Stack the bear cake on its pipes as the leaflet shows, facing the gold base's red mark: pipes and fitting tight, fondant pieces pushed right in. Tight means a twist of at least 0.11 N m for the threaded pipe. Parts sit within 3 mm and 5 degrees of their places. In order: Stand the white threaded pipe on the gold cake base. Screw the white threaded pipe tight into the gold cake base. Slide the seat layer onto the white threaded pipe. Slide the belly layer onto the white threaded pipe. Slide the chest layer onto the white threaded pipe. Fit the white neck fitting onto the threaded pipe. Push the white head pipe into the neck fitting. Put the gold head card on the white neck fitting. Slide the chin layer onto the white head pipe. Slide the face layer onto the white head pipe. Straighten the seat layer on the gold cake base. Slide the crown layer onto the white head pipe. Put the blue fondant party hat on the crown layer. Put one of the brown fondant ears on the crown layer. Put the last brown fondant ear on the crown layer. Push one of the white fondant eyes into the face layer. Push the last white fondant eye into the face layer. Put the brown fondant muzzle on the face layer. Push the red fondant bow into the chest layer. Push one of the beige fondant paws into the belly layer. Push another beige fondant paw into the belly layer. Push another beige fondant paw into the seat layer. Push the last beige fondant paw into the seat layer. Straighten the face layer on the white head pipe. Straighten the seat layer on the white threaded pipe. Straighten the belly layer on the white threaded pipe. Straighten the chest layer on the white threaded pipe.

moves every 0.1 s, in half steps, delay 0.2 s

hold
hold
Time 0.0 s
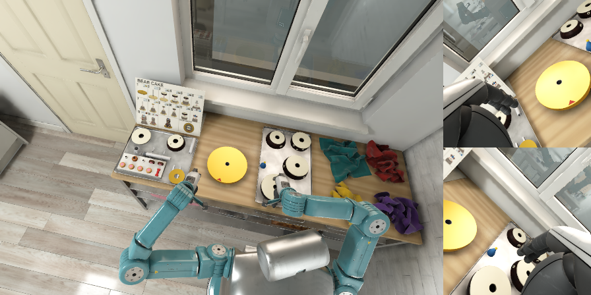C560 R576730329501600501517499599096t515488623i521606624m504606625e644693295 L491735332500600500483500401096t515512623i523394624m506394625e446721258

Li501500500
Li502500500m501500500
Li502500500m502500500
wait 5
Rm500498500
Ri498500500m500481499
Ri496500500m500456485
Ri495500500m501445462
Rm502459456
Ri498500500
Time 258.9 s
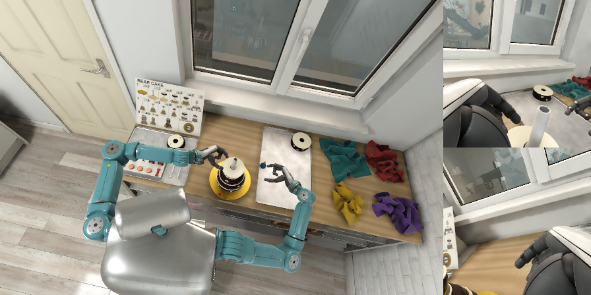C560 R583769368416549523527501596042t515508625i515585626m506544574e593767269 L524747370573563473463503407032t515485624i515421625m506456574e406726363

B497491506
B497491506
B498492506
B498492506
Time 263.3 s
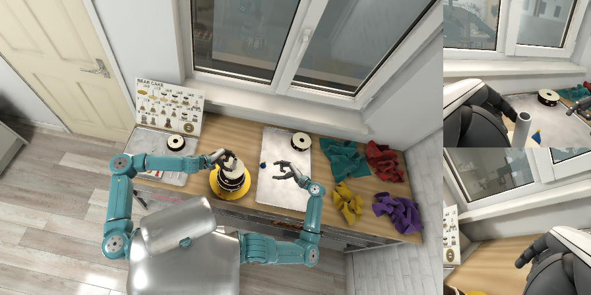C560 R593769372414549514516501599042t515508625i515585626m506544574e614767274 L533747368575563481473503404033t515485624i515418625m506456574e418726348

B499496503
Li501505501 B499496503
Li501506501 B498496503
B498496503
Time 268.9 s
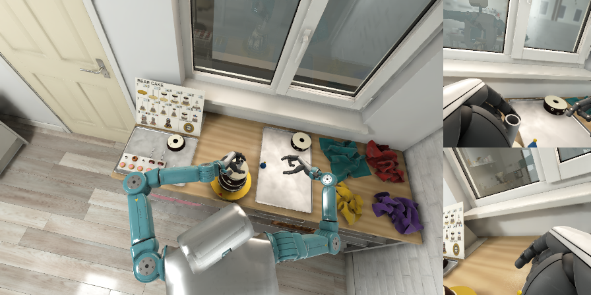C560 R605769379413549500501501600042t515508625i515585626m506544574e641767286 L547746366577563494489504401032t515485624i515421625m507456574e435725329

B497490507
B498491507
Lm500499503 B498491506
B497492505
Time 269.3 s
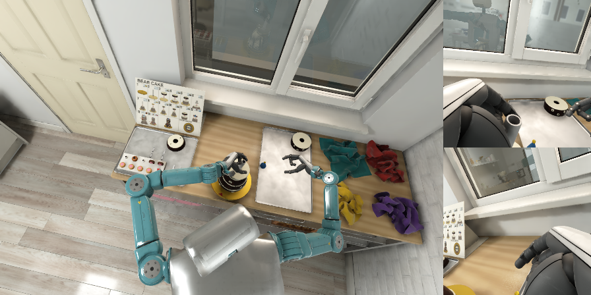C560 R607769380413549498499501600042t515508625i515585626m506544574e645767287 L549746366578563495491504400031t515485624i515421625m506457574e438725327

B497492505
B498493505
B499494504
Lm500499504 B499496503
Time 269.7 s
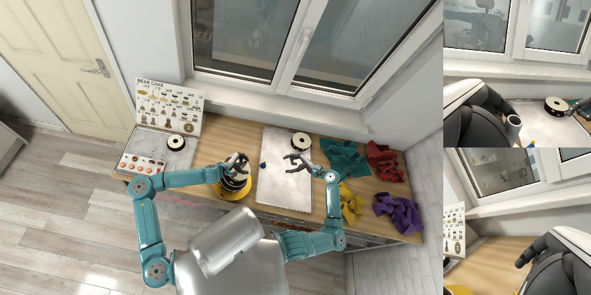C560 R609769381413549497497501600042t515508625i515585626m506544574e648767289 L551746365578563496492504400031t515485624i515421625m506457574e441725325

B499497502
hold
hold
B500499501
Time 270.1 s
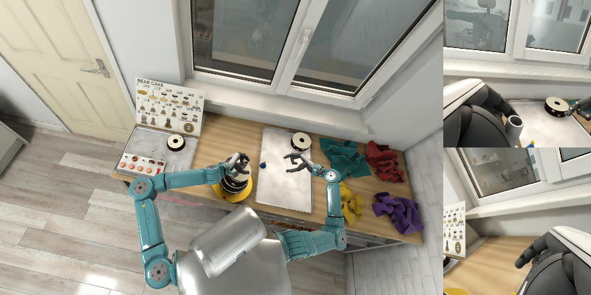C560 R609769381413549496496501600042t515508625i515585626m506544574e650767290 L552747365578563497493503400031t515485624i515421625m506457574e442725324

B499497503
B498495503
B498494504
Lm500501500 B498494505
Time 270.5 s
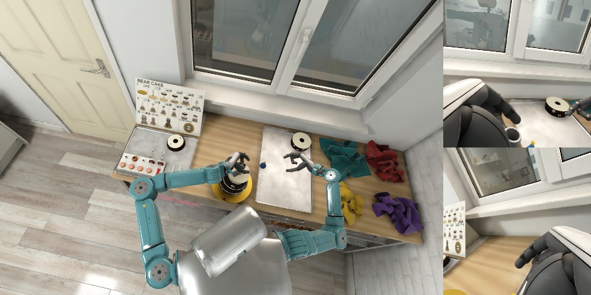C560 R609769382413549496496501600042t515508625i515585626m506544574e650767291 L552747366578563497493503400032t515485624i515421625m506455576e443725324

B498493505
Lm500501500 B498491505
Lm500501499 B497491506
Lm500502499 B497491507
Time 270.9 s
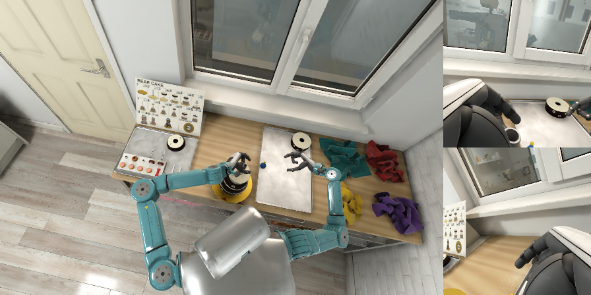C560 R611769383413549494494501600042t515508625i515585626m506544574e653767292 L554747366578563498495503400032t515485624i515421625m506455576e445725322

B497490507
B497490507
B497491506
B498492506
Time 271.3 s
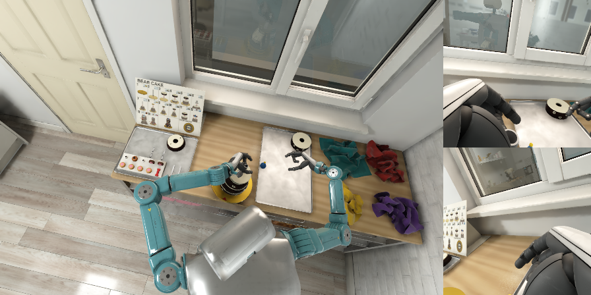C560 R612769384413549493492501600042t515508625i515585626m506544574e656767294 L555747366578563499496503400032t515485624i515421625m506456574e448725320

B498492505
B498493504
B498495504
Lm501501502 B499496503
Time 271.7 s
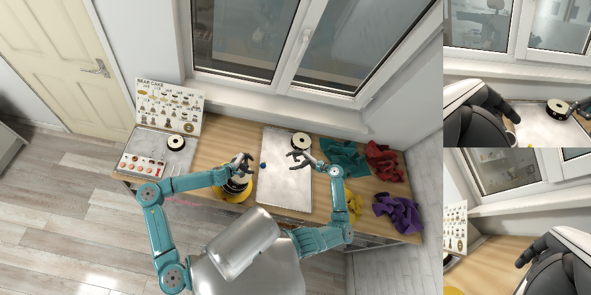C560 R614769385413549491490501600042t515508625i515585626m506544574e659767296 L557747366578563500498503400031t515485624i515421625m506457573e450725318

B499497502
hold
hold
Lm500501502 B500499501
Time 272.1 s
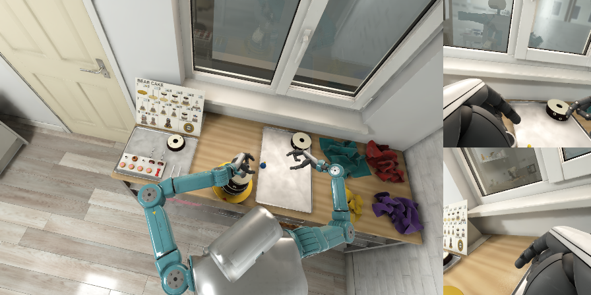C560 R614769386413549490490501599042t515508625i515585626m506544574e661767297 L558747366578563501499503400032t515485624i515421625m507456574e452725317

B500497502
B499496503
Lm499501502 B498495503
B498494504
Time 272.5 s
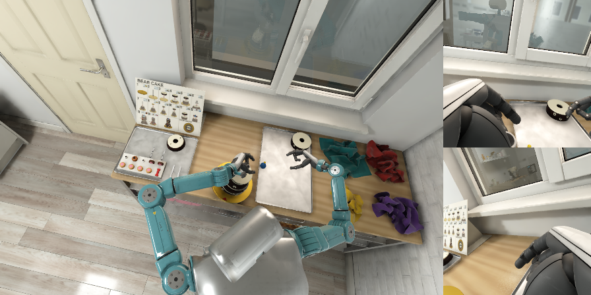C560 R614769386413549490489501599042t515508625i515585626m506544574e661767297 L558747366578563501499503400032t515485624i515421625m507456574e452725317

B498493505
B498492506
B498491506
B497491506
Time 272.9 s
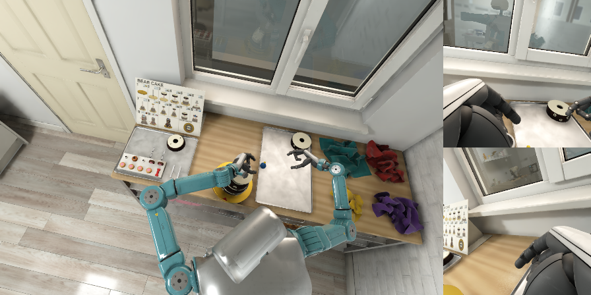C560 R615769387413549489488501599042t515508625i515585626m506544574e663767299 L560747366578563502501503400031t515485624i515421625m506457574e454725315

B497491506
Lm501501503 B497490506
B497490507
B497491507
